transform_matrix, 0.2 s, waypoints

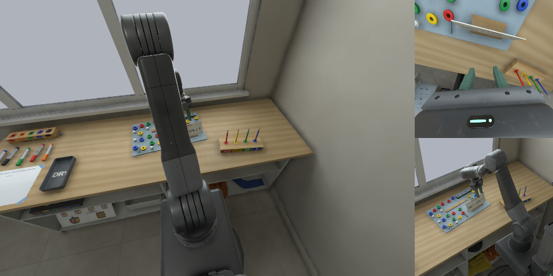R 550 -23 185, -27 -13 -95, 44 -90 0, 42. Base. Head -11 49. Camera -91 -15 764, 64 -13 -75, -20 -98 0
matrix: 0.858 0.439 -0.267 0.550 0.418 -0.899 -0.133 -0.023 -0.298 0.003 -0.954 0.185; gripper: 0.042
base: 0.000 0.000 0.000
head: -0.200 0.854

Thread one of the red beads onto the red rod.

matrix: 0.797 0.530 -0.289 0.566 0.499 -0.848 -0.180 0.026 -0.341 0.000 -0.940 0.180
